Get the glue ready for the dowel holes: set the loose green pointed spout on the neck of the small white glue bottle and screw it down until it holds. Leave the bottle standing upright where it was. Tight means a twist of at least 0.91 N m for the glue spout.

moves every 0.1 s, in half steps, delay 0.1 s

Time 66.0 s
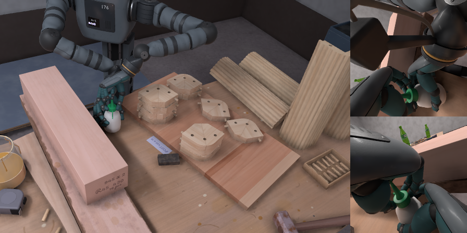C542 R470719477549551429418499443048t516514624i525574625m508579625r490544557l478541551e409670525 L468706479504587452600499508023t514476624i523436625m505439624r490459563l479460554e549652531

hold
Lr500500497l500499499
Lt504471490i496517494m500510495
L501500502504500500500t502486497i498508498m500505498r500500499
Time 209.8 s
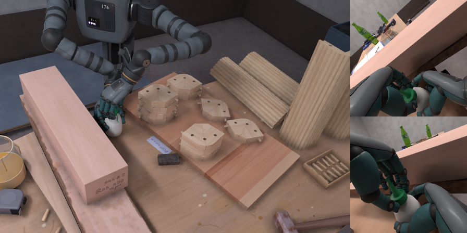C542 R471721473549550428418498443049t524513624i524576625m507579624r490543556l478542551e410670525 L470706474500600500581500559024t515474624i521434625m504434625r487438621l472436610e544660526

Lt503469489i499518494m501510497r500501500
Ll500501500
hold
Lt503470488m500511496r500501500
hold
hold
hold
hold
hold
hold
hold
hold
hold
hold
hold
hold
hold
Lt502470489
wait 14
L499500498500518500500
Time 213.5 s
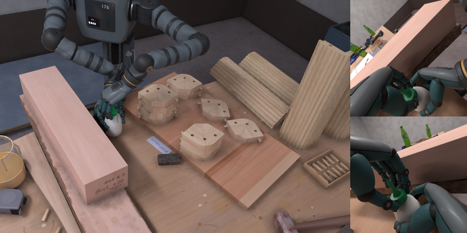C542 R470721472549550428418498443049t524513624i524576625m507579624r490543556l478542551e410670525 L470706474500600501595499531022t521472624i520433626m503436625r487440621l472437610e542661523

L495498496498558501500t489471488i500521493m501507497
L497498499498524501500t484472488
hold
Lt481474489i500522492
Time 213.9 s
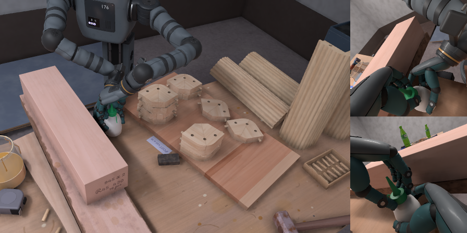C542 R470721472548550428417499444049t526513624i524576625m507579624r490543556l478542551e411670525 L470706473500600500600500490019t528469623i520433626m503438624r487440621l472437610e535662517

L497500499500506500500t480474489m502507497
R498522513 L498500497499528498500
R499522514 L497500495499546498500
L495498496500536500500
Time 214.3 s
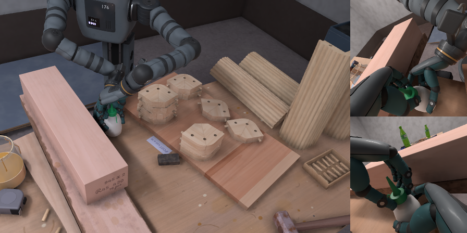C542 R470721472548550428417498444049t526513624i524576625m507579624r490543556l478542551e411670525 L470706473500600500598500483020t526469624i519432626m504438624r487440621l472437610e533662516

hold
L499500498498506501500
hold
hold
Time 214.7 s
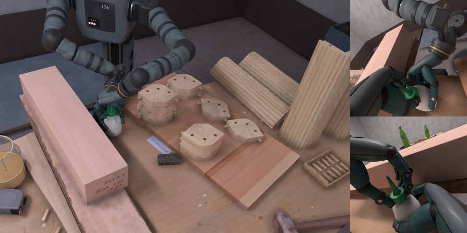C542 R470721472547550427417498445049t527514624i524576626m507579624r490543556l478542551e411670525 L469706472500600501595500469019t527469623i519431626m504439624r487440621l472437610e529662513

R501524509 L499500505497508499500t480473488i502525492m501505498
R499524503 L497500511497512499500
R499522503 L496500509500520500500
L496498505500524500500i498522492
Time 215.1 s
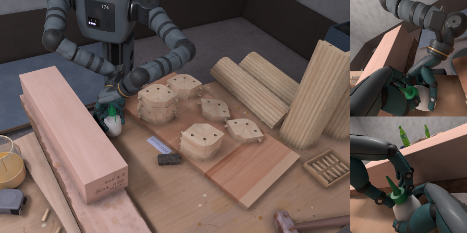C542 R470722472548550428417499444047t528515623i524575625m506579624r490543556l478542551e411670525 L469706473500600500594500466020t525470624i522432626m504438624r487440621l472437610e529662513

hold
L499498505500508500500
hold
hold
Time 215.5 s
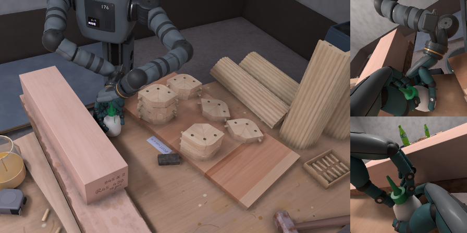C542 R470722472547551428417499445047t529515623i524575625m506579624r490543555l478542551e411670525 L469706473500600500591500458020t525470624i521432626m504438624r487440621l472437610e527663512

R506518503 L497498502500508500500
R511520503 L497498502500512500500
R513520502 L495498503500522500500
L495498503500532500500
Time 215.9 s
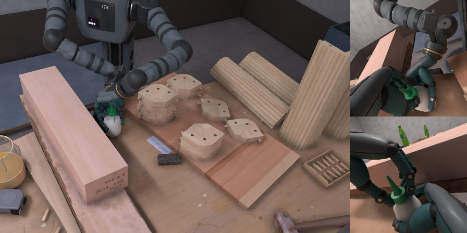C542 R470722472546551428416498445047t529515623i524575625m506579624r490543555l478542551e412670525 L469706473500600500589500455020t525470624i520432626m504439624r487440621l472437610e526663512

L496498505500524500500
L494498506500512500500t481471487m502503498
R510518506
hold
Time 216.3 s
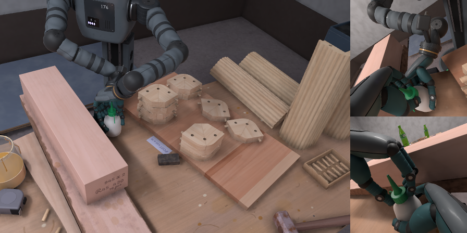C542 R470722471546552428416498445046t530516623i524575625m506579624r490543554l478542551e412671525 L469706473500600500583500445019t526471624i520433625m504440624r487440621l472437610e523663510

L496498505
R511518507 L495498503500508500500
R512518509 L492498502500512500500
L492498502500518500500
L493498504500524500500e471490487
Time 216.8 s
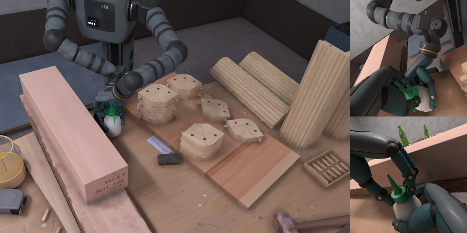C542 R470722471546552428416498446046t530516623i524575625m506579624r490543555l478542551e412671525 L469706473501600500582500443019t527470624i520432625m504440624r487440621l472437610e522663510

Lm501501499
hold
hold
R503520501 L500498507498512501500
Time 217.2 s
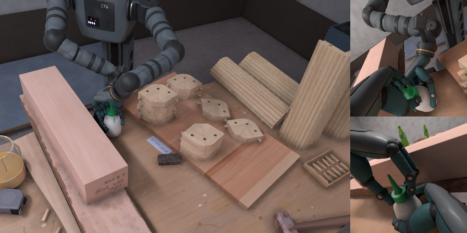C542 R470722472546551427416498446046t530516623i524575625m506579624r490543555l478542551e413670525 L469706473501600500577500436018t529470623i520432625m504440623r487440621l472437610e519661508

R492520495 L502498508498518501500
R491518493 L502498508500520500500
L501498506502518499500
hold
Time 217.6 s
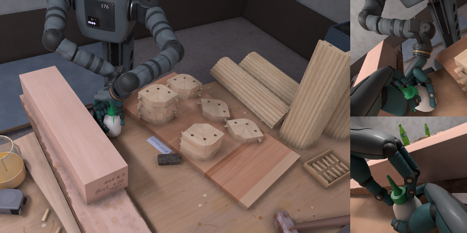C542 R470722471547552429417499444045t532515623i523572625m506578624r490543554l478542551e411670525 L469706473500600499573500431018t528469623i520431626m504439624r487440621l472437610e519661508

Lt479473488i501524492m502503499
hold
hold
R490516494 L502498508502514499500i498521493
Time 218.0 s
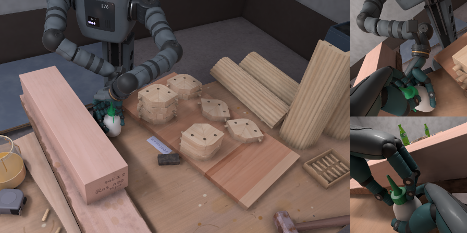C542 R470722471547552428417499445045t532514623i523572625m506577624r490543554l478542551e411670525 L469706473500600500571500429018t528469623i523432626m503439624r487440621l472437610e517661508

R486518492 L503498510502524499500
R483518487 L504500511501528497500
R481518488 L505500509499526498500i499518494m502509496
R485518490 L499498505500524500500t490476490i499504499m501515494r501505498
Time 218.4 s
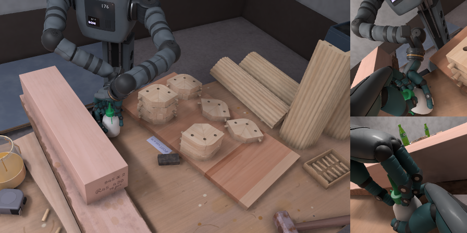C542 R469722469547552428417499445044t533514623i523571625m506576624r490543555l478542551e410670525 L470706474500600500562500421014t516467623i522443623m505432626r487439622l472437610e515661507

R484518489 L499498505500522500500t491478490i500497501r501507498
R485518490 L500498507500516500500i500495502m500515494
L500498507t490479491i499503499r502506498
Lm500513495r503504498
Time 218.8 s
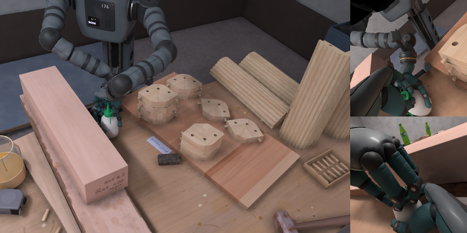C542 R468722468549551429418500443045t532513623i523570625m506576624r490543555l478542551e409669525 L470706474499600499551500414011t514466623i521445622m506434626r485439622l472437610e512661506

hold
L499498505t491478490r503505498
R492518498 L496498505r502507498
R497516502 L492498502502500499500
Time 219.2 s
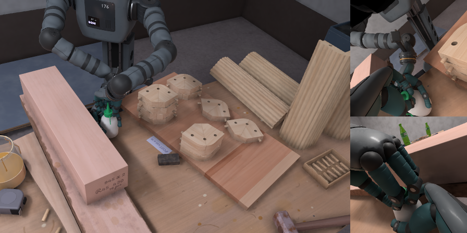C542 R467722468548551429418500443045t532513623i523570625m506576624r490543555l478542551e409669525 L470706474500600500551500414010t514467623i520449621m506434625r486439622l472437610e512661506

R499514505 L491498501r502506498
R503512510 L490498499500500500500r502505498
L491500501
Lm499513494r503506498
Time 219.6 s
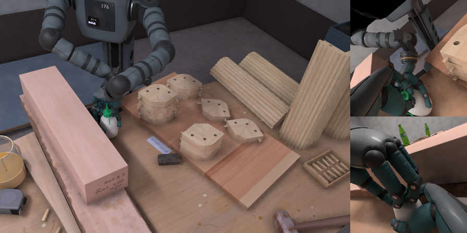C542 R467722469548551429417499444044t533515623i523571625m506577624r490544555l478542551e409669525 L469706474500600501551500414010t515466623i520449621m506434626r486439622l472437610e510661505

Lt491479491r503507497
L494500501
L499500503500500500500
hold
hold
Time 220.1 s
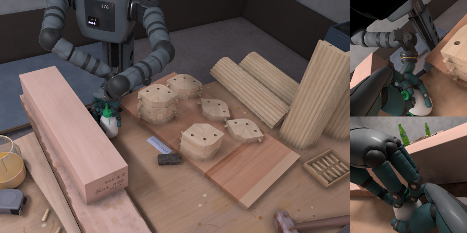C542 R467722469548551429417500444044t532515623i523572625m506577624r490544556l478542551e409669525 L469706474501600501552500414010t515466623i520449621m506433626r486438622l472437610e511661505

hold
L499500503500500500500
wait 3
L499500503500500500500
R502512508 Lt491480491m499514494r502509497
hold
hold
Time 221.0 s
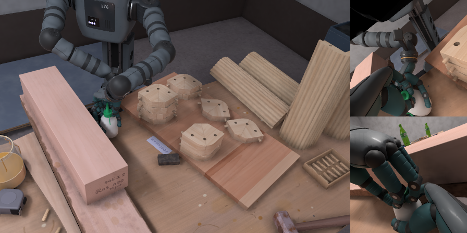C542 R467722469548552429417499444044t532515623i523572625m506577624r490544556l478542551e409669525 L470706474501600501552501415010t515466623i520449621m505433625r486438622l472437610e511661506

hold
Lt495489496i500501500m500509497r502505498
Lt499499500i500501500m500501500r500501500
Lt500501500i500499500m500499500r500499500l500499500
Lt499501500i500498500m500499500r500498500l500498500
Lt499502500i500497500m500498500r500497500l500497500
Lt499502500i500497501m500498500r500497500l500496500
Lt499510500i500486502m500492499r500492500l501490500
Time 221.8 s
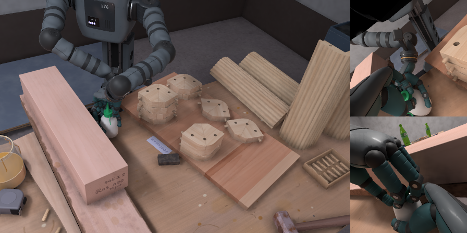C542 R468722469548552429418499443044t532515623i523571625m506577624r490544556l478542551e409669525 L470706474501600501552501415015t516468623i520447621m505430626r486436622l472435610e511661506

Lt499519500i500479503m500488499r501487499l500487500
Rt487531494m500485496 L498498504t499517501i500471503r502485500l500486500
Lt500509501i500483502m499496500
Li500494501
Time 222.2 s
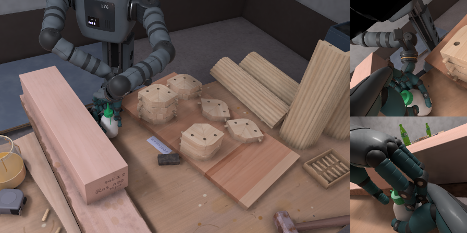C542 R468722469548552429418499443045t532514623i523571625m506577624r490544556l478542551e409669525 L469706474501600501552501415050t515486624i520422625m505419625r487421622l472419610e511661506

R501512506 Li501498500r500499500
Li501498500
hold
R501510506t489532494 L497494502i500497500
R501506506 L487480498498496501500
R501502506 L485470497497478502500i500497501
